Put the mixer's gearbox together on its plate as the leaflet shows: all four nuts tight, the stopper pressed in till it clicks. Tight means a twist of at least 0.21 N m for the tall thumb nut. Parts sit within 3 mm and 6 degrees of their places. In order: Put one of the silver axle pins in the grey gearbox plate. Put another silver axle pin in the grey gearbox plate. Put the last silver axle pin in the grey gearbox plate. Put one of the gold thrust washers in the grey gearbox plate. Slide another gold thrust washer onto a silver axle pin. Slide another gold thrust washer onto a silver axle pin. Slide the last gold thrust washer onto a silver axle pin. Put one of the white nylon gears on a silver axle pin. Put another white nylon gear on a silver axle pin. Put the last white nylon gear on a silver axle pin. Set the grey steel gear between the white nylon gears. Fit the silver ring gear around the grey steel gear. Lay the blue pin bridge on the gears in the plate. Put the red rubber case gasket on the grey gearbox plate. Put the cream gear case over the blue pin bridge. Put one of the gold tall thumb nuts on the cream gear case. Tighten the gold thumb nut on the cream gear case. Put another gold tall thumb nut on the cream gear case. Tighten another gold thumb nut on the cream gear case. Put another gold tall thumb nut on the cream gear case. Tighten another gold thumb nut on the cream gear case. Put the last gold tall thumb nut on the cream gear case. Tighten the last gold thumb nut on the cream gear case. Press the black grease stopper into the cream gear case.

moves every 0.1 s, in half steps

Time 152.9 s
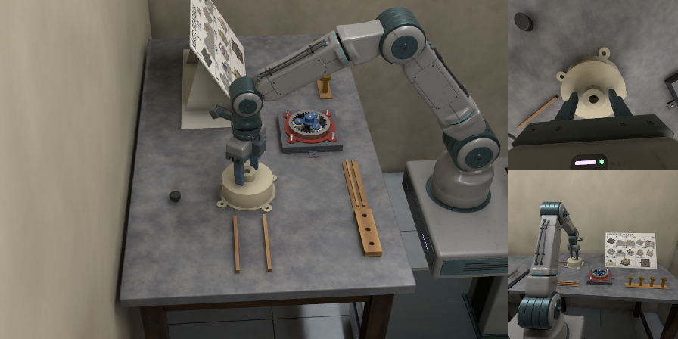C541 R492779561500600500550500586058e574687570

R500502500
hold
hold
hold
R500500500500500500460
R500500500500500500460
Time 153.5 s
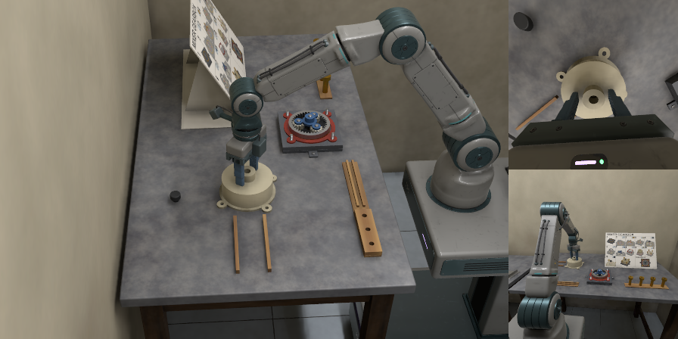C541 R492779561500600500550500586040e573687570

R500500500500500500460
hold
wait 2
R500476500
R501452502
R508436509498498501500
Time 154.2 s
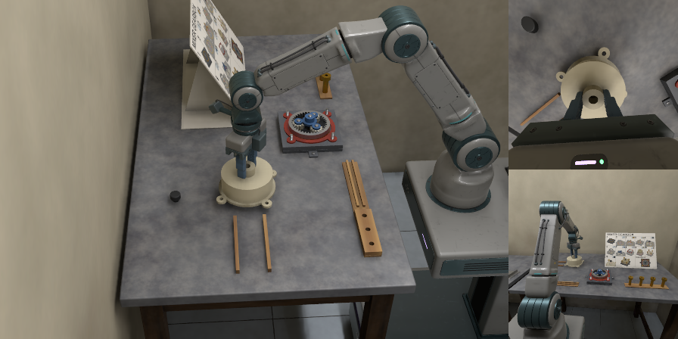C541 R493773561500600500550500587037e575687571

R518442524
R536448551500496500500
R553456573500494500500
R564464588500492500500
R566470592500492500500
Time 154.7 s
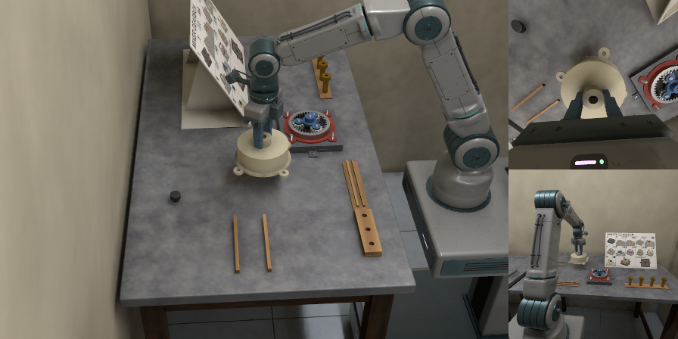C541 R504762577500600500546500589037e587679576

R567476593502492499500
R569478594502490499500
R569480594500490500500
R568482592500492500500
R568484592500492500500
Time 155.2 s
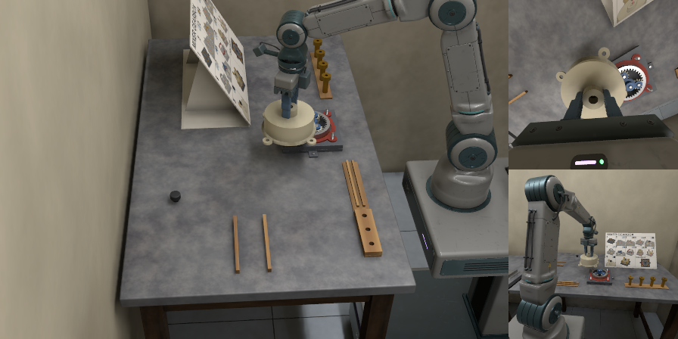C541 R521758600499600500539500592037e602673581

R568490592502492499500
R565498590502492499500
R556508579499494498500
R537524553499496498500
R520536528
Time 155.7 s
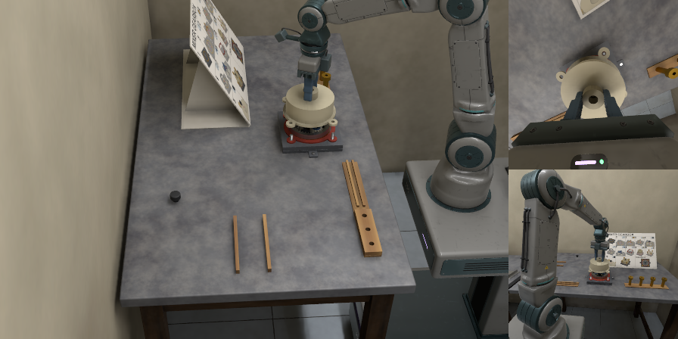C541 R534760619500600499533501594037e609672584

R508536509
R504530502
R500520500
R499514498
hold
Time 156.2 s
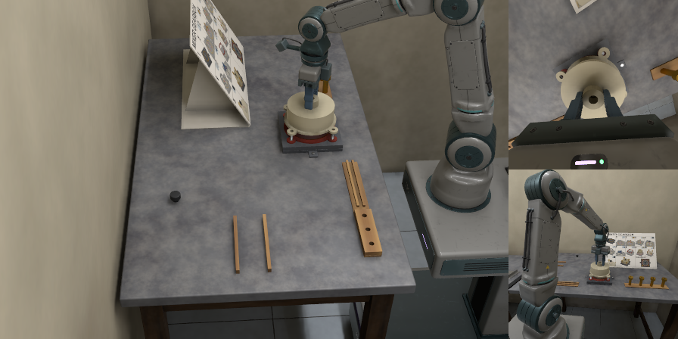C541 R534767619500600500533500594037e607672585

hold
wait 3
R500498500501498502500
R499500498
R499504498
R499508498
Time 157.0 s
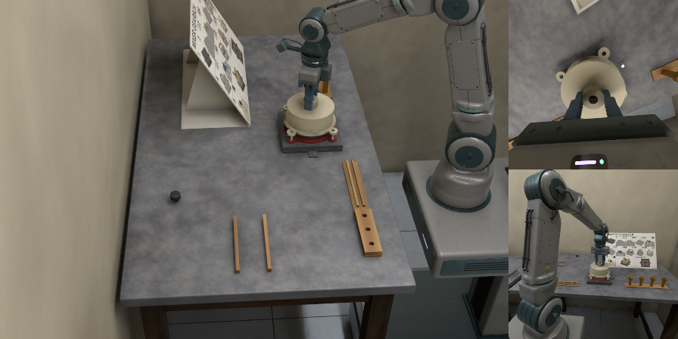C541 R534767619499600500532500595037e607672584

R500508500
R500508500
R500508500
R500508500
R500508500
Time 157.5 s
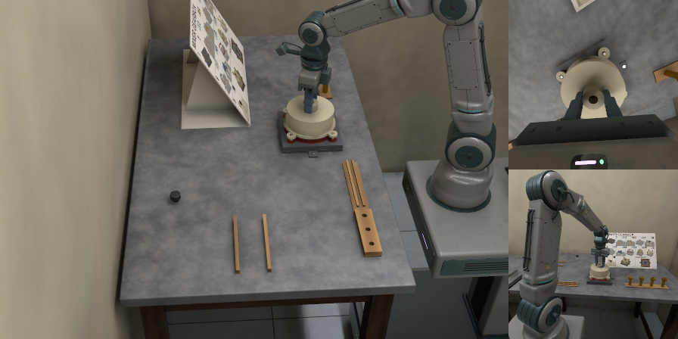C541 R534770619499600500533500595037e606673585

R500508500
R500508500
R500508500
R500506500
hold
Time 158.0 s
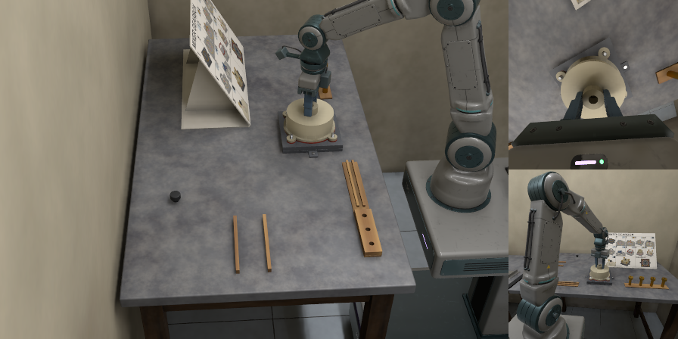C541 R534773619500600500533500595037e605673585

hold
R500502500500500500513
hold
hold
hold
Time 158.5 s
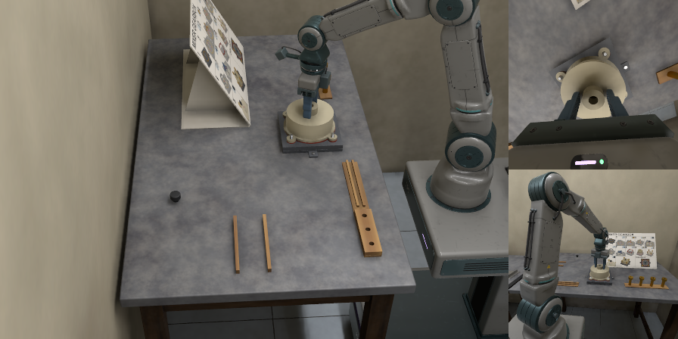C541 R534773619500600500533500595050e604673585

hold
hold
R502476499
R501454502
R502446512
R506456527
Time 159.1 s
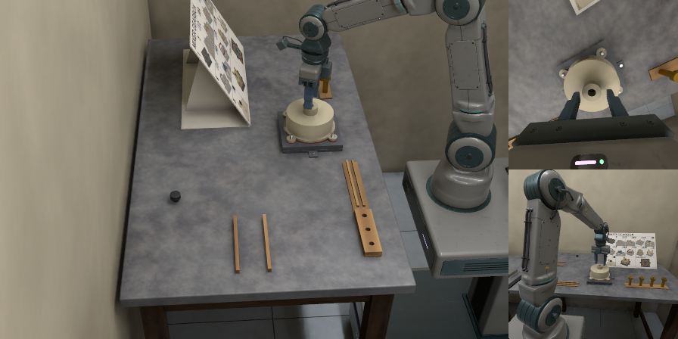C541 R534765621500600500532500595050e607672584

R512466558
R520476585
R523488606
R524496611
R525500610
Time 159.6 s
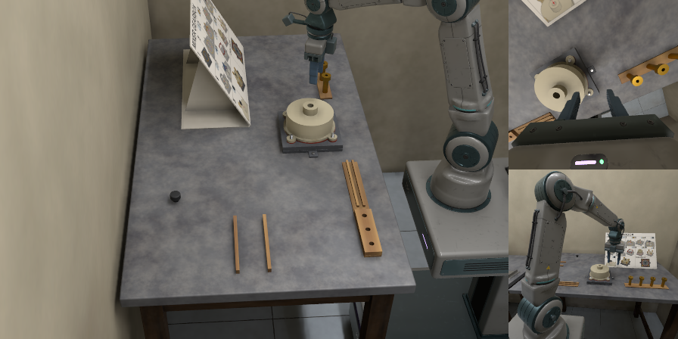C541 R539760643500600500532500595050e605673590

R525504610
R526506612
R524508611
R525512610
R523518606
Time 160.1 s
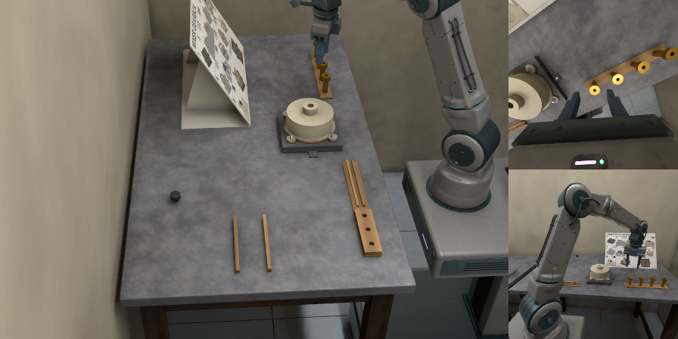C541 R545763671500600500532500595050e597679602

R522526591
R515532572
R508532539
R503528517
R501520502
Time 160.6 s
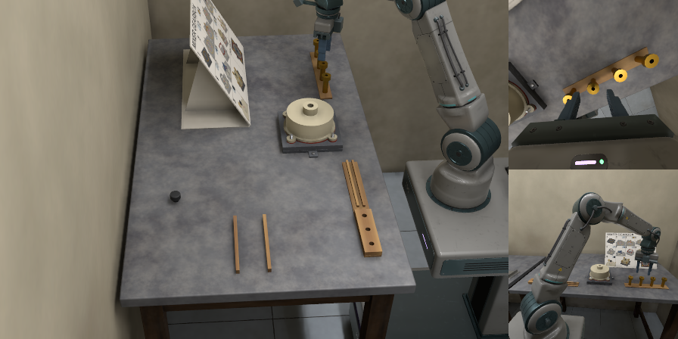C541 R548770684499600500533500595050e592685612

R500512500
R500506500
hold
hold
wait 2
R500516500500500500494
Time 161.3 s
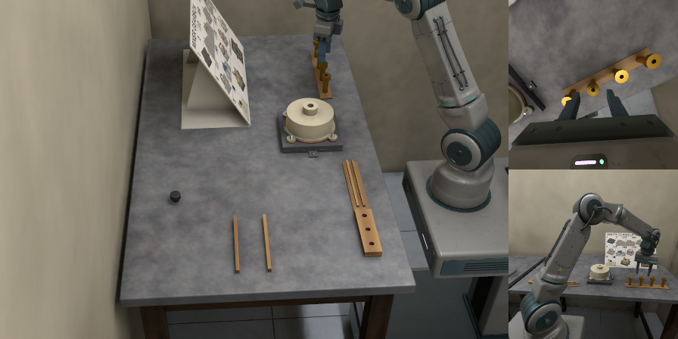C541 R548771684499600500533500595049e592685613

R500532500
R500538500
R500530500
R499518498
R499512498
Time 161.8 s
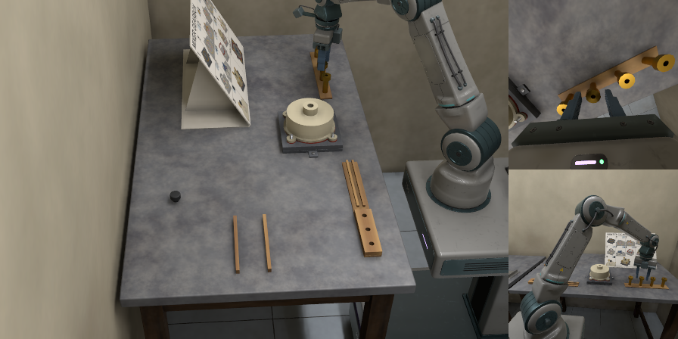C541 R548778684499600500533500595044e590686614

R500506500
hold
hold
hold
R500500500499500498460
R500500500499500498460
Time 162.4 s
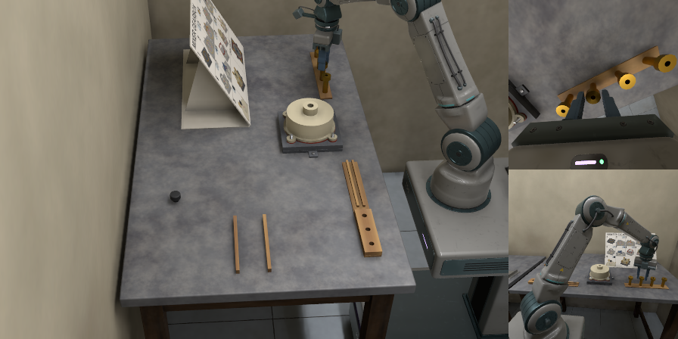C541 R548779684500600500533500595025e590687614

R500500500500500500467
hold
hold
hold
R499478498
R499454498
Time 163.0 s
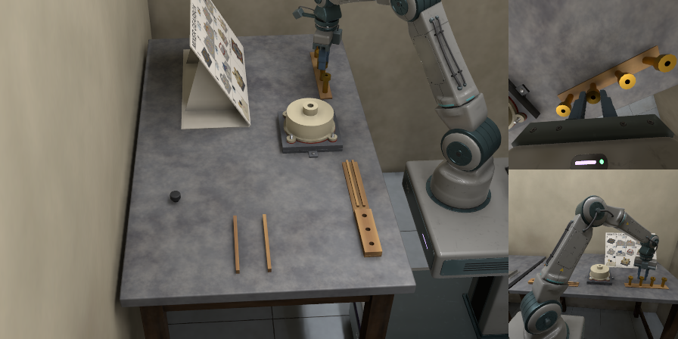C541 R548778684500600500533500595026e590686614

R498434497500496500500
R494432490500486500500
R483442470500460500500
R472452451500434500500
R465462437500418500500
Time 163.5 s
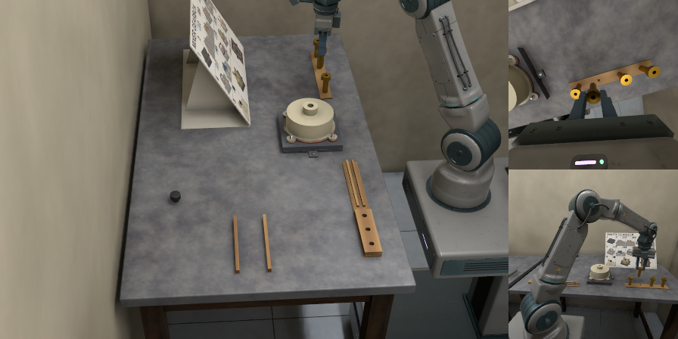C541 R546764680500600500515500599026e595682609

R464468436500412500500
R463476434500410500500
R463480434500410500500
R463482434500410500500
R464484433500410500500
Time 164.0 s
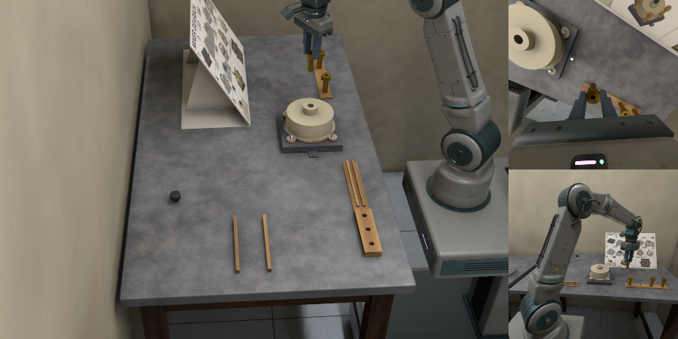C541 R536757662500600500435500576026e598679603

R463486434500410500500
R463488434500410500500
R463492434500410500500
R464494433500410500500
R464498433500410500500
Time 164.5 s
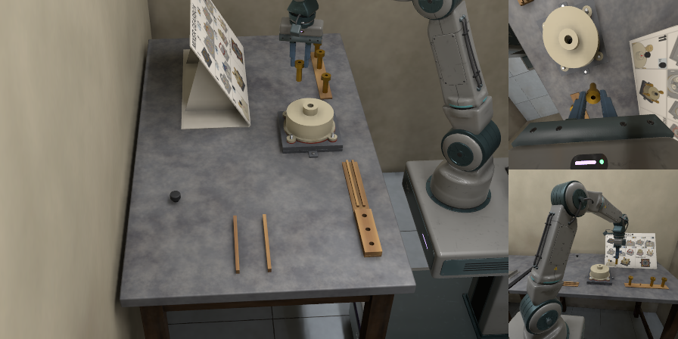C541 R527755645500600500400500507026e599677599

R464504436500412500500
R468514444500422500500
R475524456500438500500
R485542474500464500500
R494552490
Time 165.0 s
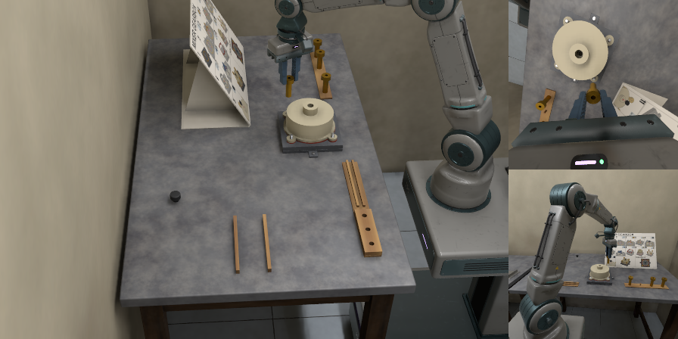C541 R520759632500600500414500450026e597677598

R499548498498498501500
R500534500
R500522500500500500500
R501514502
hold
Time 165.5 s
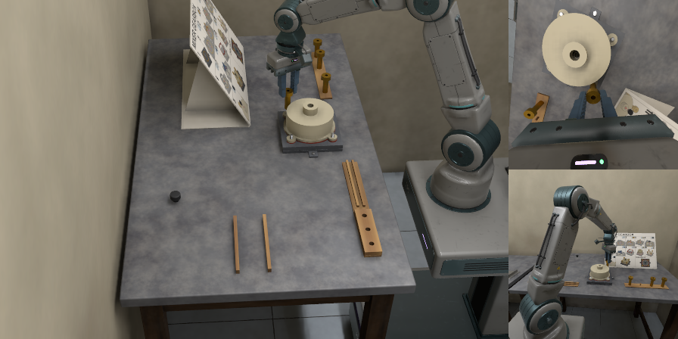C541 R519768632500600500414500449026e595679599

hold
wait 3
R499500498
R501504497500498500500
R501506497
R500510500
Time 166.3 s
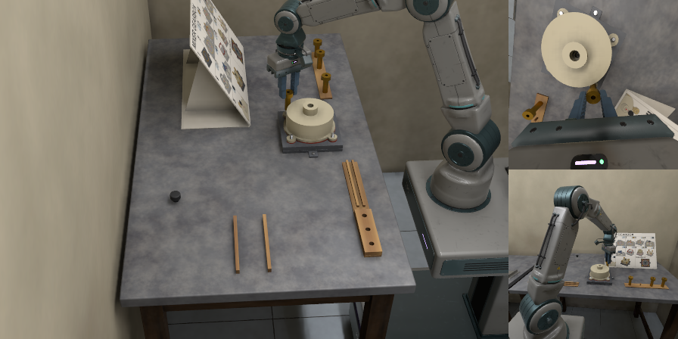C541 R520769632500600500415500448026e595679599

R500510500
R500512500
R500508500
hold
hold
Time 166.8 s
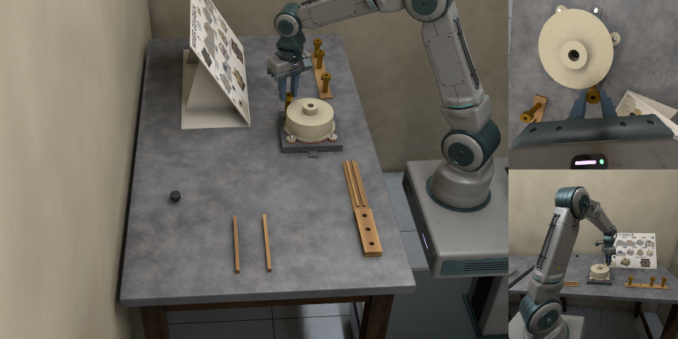C541 R520771632500600500414500448026e595679600

R499500498500510500500
R499500498500526500500
R499500498498560501500
R500500500498592501500
R499500498498612501500
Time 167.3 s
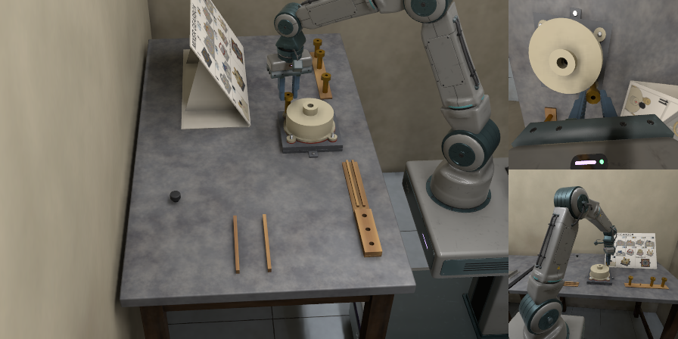C541 R520771632500600500401500484026e594679598

R499500498498616501500
R499500498498618501500
R499500498498618501500
R499500498498616501500
R499500498498616501500
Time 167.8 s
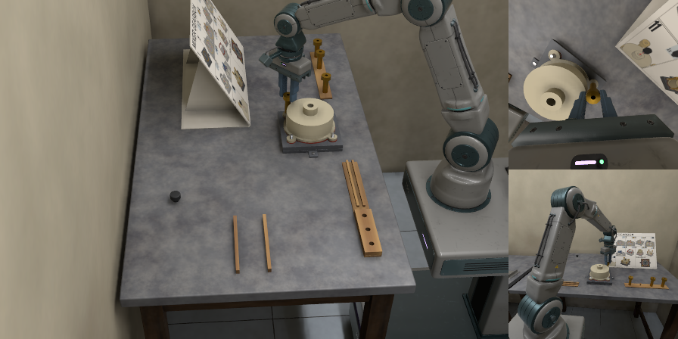C541 R520771632500600500434500575026e592679595

R499500498498616501500
R499500498498618501500
R499500498498618501500
R499500498498616501500
R499500498498616501500
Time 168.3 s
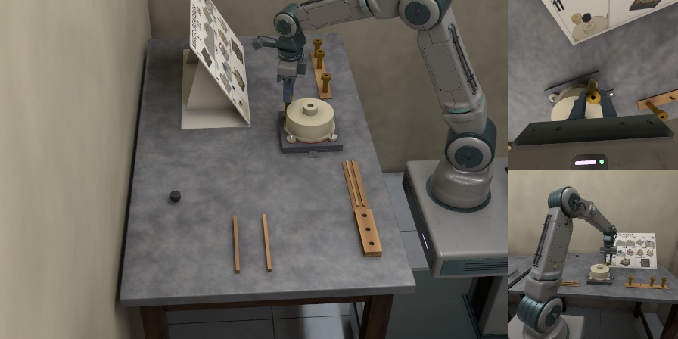C541 R520771632500600500530500596026e590679591

R499500498498616501500
R499500498498616501500
R499500498498616501500
R500500500498618501500
R500500500498618501500
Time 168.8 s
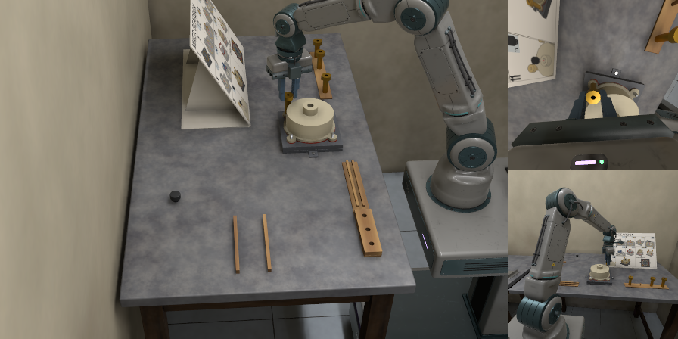C541 R520771632500600500597500525026e587680587

R500500500498616501500
R499500498498616501500
R499500498500616500500
R499500498500618500500
R500500500500616500500
